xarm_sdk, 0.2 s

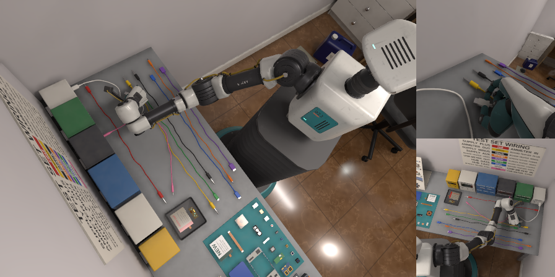R 316 -650 9, 2 -42 -91, -100 -6 0, 3, tips 18 35 106, 21 61 108, 7 44 64, -10 41 57, -21 40 52. Base. Camera 638 -206 1118, -34 -5 -94, -61 77 18
arm.set_servo_cartesian([316.3, -649.7, 8.6, 179.9, -24.8, -86.6])
arm.set_gripper_position(23)
arm.move_thumb(18.2, 34.5, 105.9)
arm.move_index(21.1, 60.7, 107.8)
arm.move_middle(6.6, 43.7, 64.5)
arm.move_ring(-10.1, 41.1, 57.2)
arm.move_little(-21.4, 40.3, 52.2)
base.move(0.0, 0.0, 0.0)

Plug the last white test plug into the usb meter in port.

arm.set_servo_cartesian([327.3, -656.9, 50.3, 179.8, -24.8, -82.0])
arm.set_gripper_position(0)
arm.move_thumb(18.2, 45.5, 99.9)
arm.move_index(20.1, 48.7, 101.8)
arm.move_middle(6.6, 44.7, 62.5)
arm.move_ring(-10.1, 42.1, 55.2)
arm.move_little(-21.1, 41.0, 51.0)
